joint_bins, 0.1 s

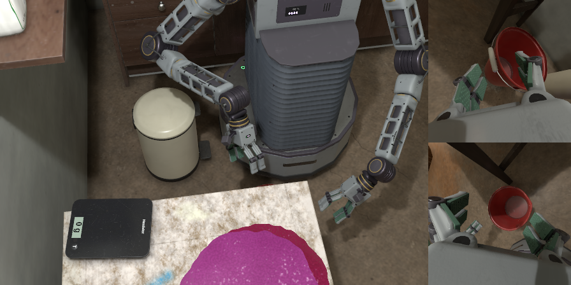R joints -8 45 -13 131 28 -75 99, 489 -257 564, 53 11 -84, -74 -44 -52, 112. L joints 26 23 -51 65 88 -39 -18, 587 28 337, 25 -73 -64, -39 -68 62, 70. Torso joints 65. Camera 1363 -426 2075, -54 4 -84, 13 99 -3

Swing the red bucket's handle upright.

128 128 128 128 128 128 128 255 128 129 128 130 128 128 129 158 121
